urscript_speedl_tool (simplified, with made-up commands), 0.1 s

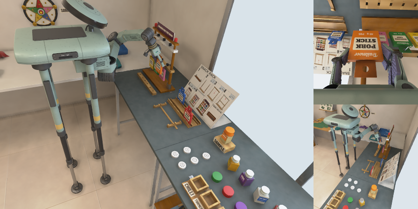R 89 703 1391, 43 89 17, -44 5 90, 79. Base. Camera 1772, 6 62 78, 100 -9 0

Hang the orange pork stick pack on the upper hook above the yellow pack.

speedl(in_tool([-0.023, 0.226, -0.074, -0.06, -0.06, 0.03]), a=5)
rq_move(98)
set_base([0.000, 0.000, 0.00])
